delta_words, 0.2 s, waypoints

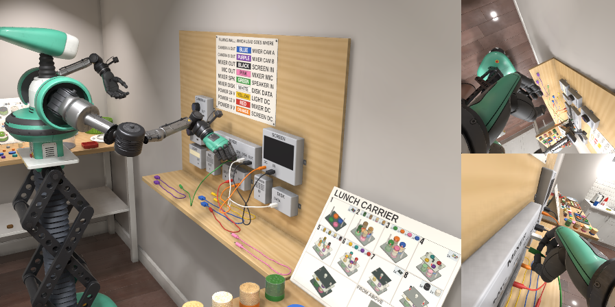R 8 527 1720, 45 89 4, 49 -20 -85, 0, tips 18 35 106, 19 56 108, 7 45 62, -10 43 56, -22 42 51. L -508 329 2259, 78 21 -59, 5 -96 -27, 20, tips 15 -29 124, 21 -64 125, 4 -65 125, -12 -65 122, -28 -67 109. Base. Camera 737, 0 28 96, 100 -1 0

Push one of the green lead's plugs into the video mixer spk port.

R right 0 open 1t503519488i504482486m500501499r500500500l500500500 L right 0 tipaway 0 close 1t500500500i500501500m500500500r500500500l500500500 B500500500
